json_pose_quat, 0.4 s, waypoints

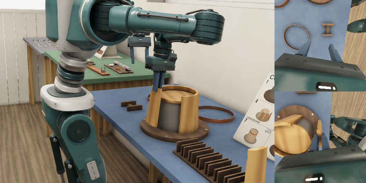R 273 -175 999, -10 -1 -100, -98 -16 10, 11. L 401 220 1023, -4 -25 -97, -98 22 -1, 61. Base. Camera -355 -1211 1330, 45 85 -28, 89 -45 4
{"right": {"position": [0.273, -0.175, 0.999], "rotation": [0.035, 0.761, -0.647, -0.034], "gripper": 0.011}, "left": {"position": [0.401, 0.220, 1.023], "rotation": [0.095, 0.619, -0.775, 0.083], "gripper": 0.061}, "base": [0.000, 0.000, 0.000]}

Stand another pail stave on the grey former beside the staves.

{"right": {"position": [0.294, -0.147, 0.981], "rotation": [0.031, 0.744, -0.666, -0.036], "gripper": 0.000}, "left": {"position": [0.401, 0.219, 1.023]}}
